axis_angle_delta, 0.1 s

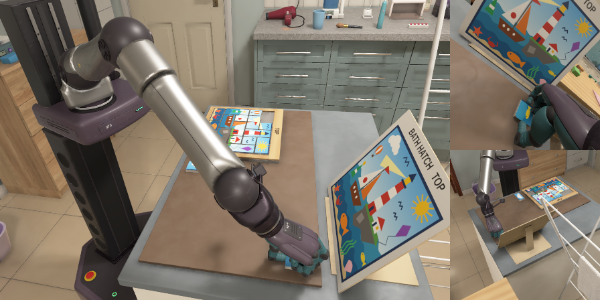R 764 -90 6, 0 0 -100, 92 38 0, 23, tips 16 20 107, 16 72 108, 6 44 74, -10 40 66, -22 39 60. Camera 883 -477 579, -48 66 -58, 83 55 -5

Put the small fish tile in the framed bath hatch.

position: 0.0 0.0 0.1; rotation: -0.39 0.78 -0.49 0.1; gripper: 0.8; thumb: 0.0 0.5 -0.2; index: 0.1 -0.6 -0.3; middle: 0.0 0.0 -0.3; ring: 0.0 0.0 -0.2; little: 0.1 0.0 -0.2
